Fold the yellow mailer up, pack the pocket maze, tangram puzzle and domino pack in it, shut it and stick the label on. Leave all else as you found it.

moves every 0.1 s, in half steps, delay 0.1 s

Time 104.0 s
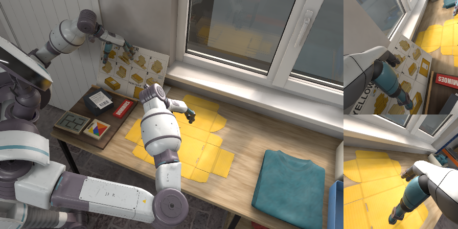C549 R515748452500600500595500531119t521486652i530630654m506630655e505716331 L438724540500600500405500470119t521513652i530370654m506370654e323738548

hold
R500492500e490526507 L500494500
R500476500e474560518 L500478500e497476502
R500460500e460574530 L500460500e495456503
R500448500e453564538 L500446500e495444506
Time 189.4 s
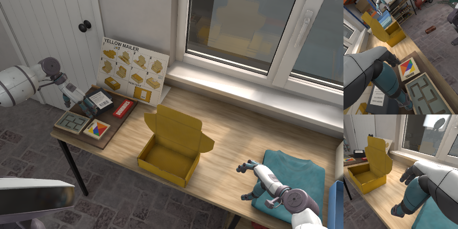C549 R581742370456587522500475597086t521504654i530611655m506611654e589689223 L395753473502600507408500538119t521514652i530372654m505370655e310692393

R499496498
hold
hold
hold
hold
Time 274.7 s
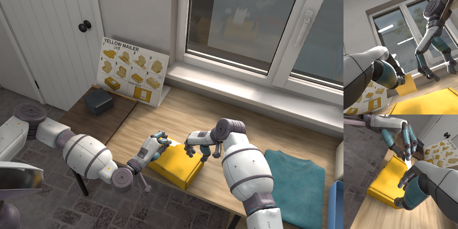C549 R538748405505600497418506557032t522531654i529583655m506584655e572696285 L505742414558552562479584449000t521451653i530435655m506433653e368711418

R515500507t500505500m500495500 L541506479
Rt500502499i500497499m500499499 L514502492502504499500
Rt500509498i500494498m500497499 L502498499500502500500t503493498i499506498m500503499
Rt500501500i501500500m500499500
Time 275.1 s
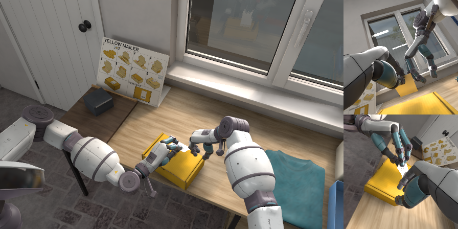C549 R542748407505600496419506558021t522536653i529578655m506578654e571696287 L515743409564549558476585454000t521451653i531435655m507433653e374712417

R498500501t500503500i500499500 L498500501
Rt501508498i500496499m500498499 Lm500503498
Rt500499500i500502500m499500500
R503500500
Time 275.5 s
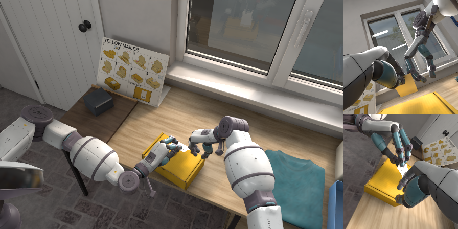C549 R541748407505600496419506558014t522541652i530574654m506577654e571696287 L514743409565549558476585454000t522451654i530435655m506433653e373712417

Rm500501501
hold
hold
R480512514 L498520501
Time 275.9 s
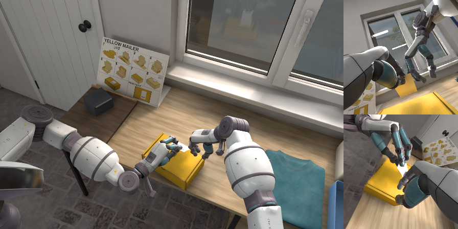C549 R542748407505600496419506558018t522539653i530578654m506577654e571696287 L514743409565549558476585454000t522451654i530435655m506433653e373712417

R461524528 L498540501e500518493
R449534536499500498500 L496552501e501522492
R455528534 L494546499e501522492
R470518521 L493542493e499522491
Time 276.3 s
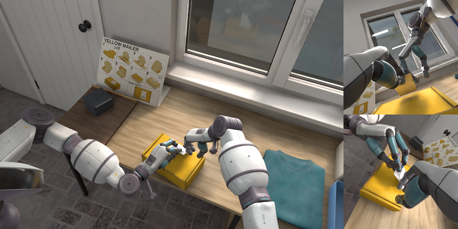C549 R536751411505600496419507558018t522539653i530578654m506577654e569698292 L514749409565549558476585454000t522451654i530435655m506433653e373715416

L493534490e499520491
L494530487e499518491
L494530487e500516493
L495518493
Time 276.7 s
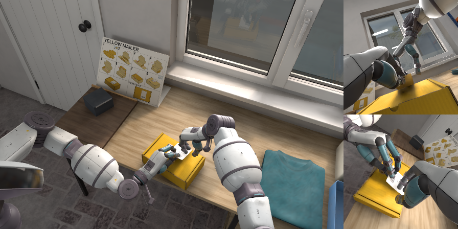C549 R532754414506600496419507558018t522539653i530578654m506577654e568700295 L513757407565550558476585454000t522451654i530435655m506434653e373719414

R500502500
hold
hold
R481502518 L497500500499502498500
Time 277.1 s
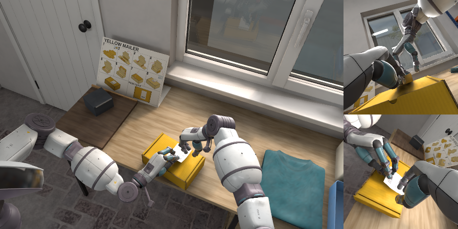C549 R532754414506600496419507558018t522539653i530578654m506577654e568700295 L512759407565549558476585454000t522451654i530435655m506434653e373721413

R462504534 L495500496499504498500
R452512543 L492502496499506498500
R460518537e483506539 L490500497499506498500
R476528522e489508522
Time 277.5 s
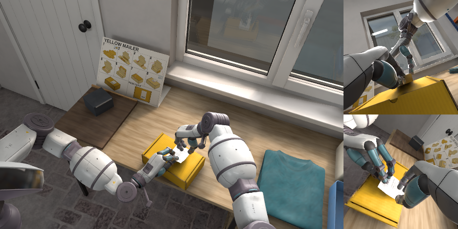C549 R526755419506600496419507558018t522538653i530578654m506577654e566701301 L511759406566549556476585454000t522451654i530435655m506434653e371720414

R493532507e493512507
R500534500e496514498
R500526500 L502500499
hold
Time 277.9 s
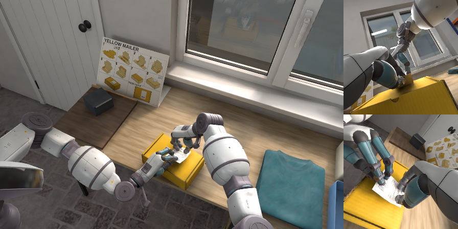C549 R523761422506600496419507558018t522538653i530577654m506577654e564703304 L511759406568549555475585454000t522451654i530435655m506434653e370720414

R502516499501500502500i500502501m500502501 L500500500499500498500t502491497
R505516497508500511500 Lt502490496i500507497m500504498
R508516494515500521500i500504502m500504502 Lt501492498i500506498m500503499
R508516494513500518500m499504502 Lt500497499i500502499m500501499
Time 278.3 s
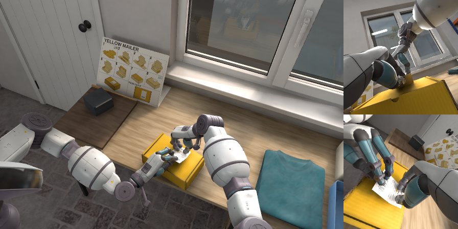C549 R523761423502600499419502558016t522539653i530575653m506575653e564705302 L510759406568549555476585454000t522451653i530435655m506434653e370720414

Lt500501500i500499500m500499500
Rt499497502i500499500m500500499
Lt501501500i500498500m500499500
Rt499497502m500499500 Lm500498500
